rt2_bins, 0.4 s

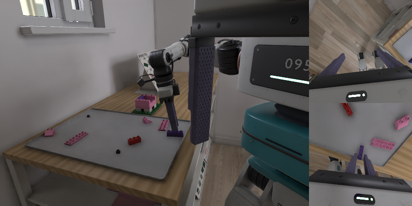R 201 -354 51, -17 12 -98, -60 -80 1, 25. L 428 104 264, 0 0 -100, 0 -100 0, 128. Base. Camera 582 201 386, -44 -83 -34, -88 48 -3

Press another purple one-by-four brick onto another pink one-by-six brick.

0 128 128 125 135 135 128 204 128 128 128 128 128 128 0 128 128 128
